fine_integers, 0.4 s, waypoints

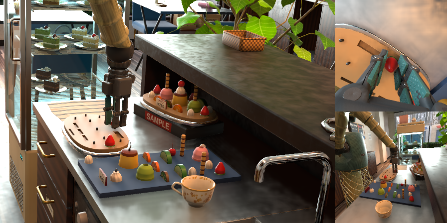R 671 -20 60, 0 0 -100, 50 -86 0, 25. Base. Camera 466 -1687 657, 21 93 -31, 98 -19 8
67093,-1973,6007,-30314,-8196,66,2541,0,0,0

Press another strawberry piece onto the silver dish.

67035,-2029,4487,-30317,-8200,44,1437,0,1,-1
